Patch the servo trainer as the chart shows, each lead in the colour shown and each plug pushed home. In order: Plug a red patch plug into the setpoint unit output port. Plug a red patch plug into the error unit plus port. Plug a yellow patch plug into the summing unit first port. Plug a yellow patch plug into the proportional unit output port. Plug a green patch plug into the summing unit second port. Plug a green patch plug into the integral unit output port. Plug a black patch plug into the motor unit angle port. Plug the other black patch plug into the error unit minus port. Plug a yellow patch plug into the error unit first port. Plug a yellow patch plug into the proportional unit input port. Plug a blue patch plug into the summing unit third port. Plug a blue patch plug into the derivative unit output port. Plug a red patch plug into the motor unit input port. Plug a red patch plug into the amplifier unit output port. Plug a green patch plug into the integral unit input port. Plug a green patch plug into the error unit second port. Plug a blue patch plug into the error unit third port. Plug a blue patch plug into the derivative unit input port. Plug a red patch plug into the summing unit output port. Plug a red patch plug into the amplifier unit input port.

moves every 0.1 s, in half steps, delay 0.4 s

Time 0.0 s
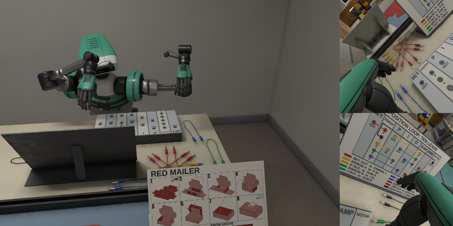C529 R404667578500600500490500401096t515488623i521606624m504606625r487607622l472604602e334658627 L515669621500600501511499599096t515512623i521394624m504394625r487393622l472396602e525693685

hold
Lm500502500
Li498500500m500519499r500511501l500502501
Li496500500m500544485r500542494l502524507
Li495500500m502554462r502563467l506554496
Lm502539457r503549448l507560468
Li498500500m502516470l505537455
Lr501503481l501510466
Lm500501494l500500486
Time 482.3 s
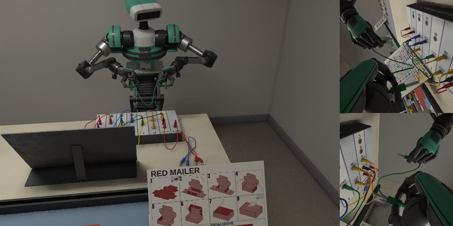C529 R447672631519546413598500522002t517534606i519557607m507545563r490544556l478542550e359677720 L494673637504544410600500504002t518466606i519444608m507455563r490458556l478458551e568665743

R501558493516494504500 L494580497499494501500
R501548496511496503500 L496566499
R501534499509498503500 L499548499499498501500
R500518500504498501500 L500526500
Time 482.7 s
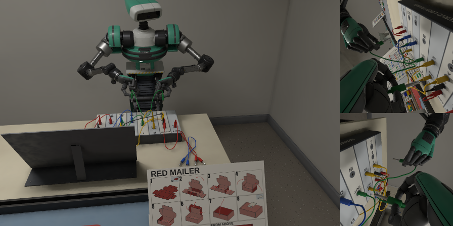C529 R447685628521558421597500526002t517534606i519557607m507545563r490544556l478542550e362678718 L490689633507543410600502509002t518466606i519444608m507455563r490458556l478458551e563674742

hold
hold
hold
L500506500501500499500
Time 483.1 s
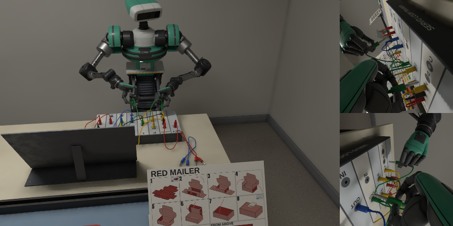C529 R447696627522565427596500529002t517534606i519557607m507545563r490544556l478542550e365679717 L489704632509543410599503512002t518466606i519444608m507455563r490458556l478458551e559681745

L499512499
L499512499
L500512500
L500512500
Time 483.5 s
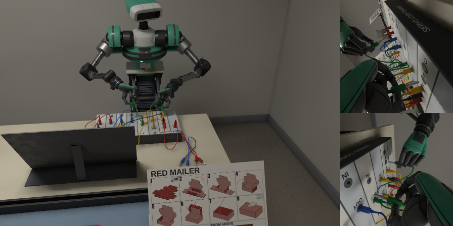C529 R447696627522566428596500530002t517534606i519557607m507545563r490544556l478542550e365679717 L489705632509543410599504512002t518466606i519444608m507455563r490458556l478458551e558681745

L499512501
hold
hold
hold
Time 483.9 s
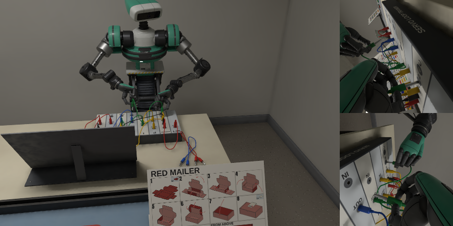C529 R447696627522566428596500530002t517534606i519557607m507545563r490544556l478542550e365679717 L489708632510543410599503512002t518466606i519444608m507455563r490458556l478458551e558682745

hold
L500502500506500500500t501485491i503515490r500499500
L500506500511500500500t502484491i504516489
L500510500510500501500t502483490i503517489
L501512501
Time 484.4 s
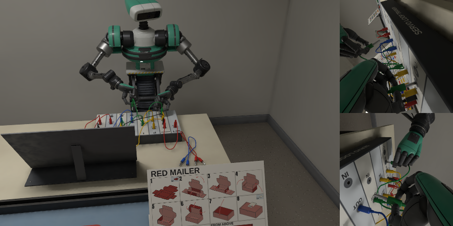C529 R447696627522566428596500530002t517534606i519557607m507545563r490544556l478542550e365679717 L489709632510543410599503512002t518466606i519444608m507455563r490458556l478458551e557682745

L501514501
L501518501
L501520501
L501520501
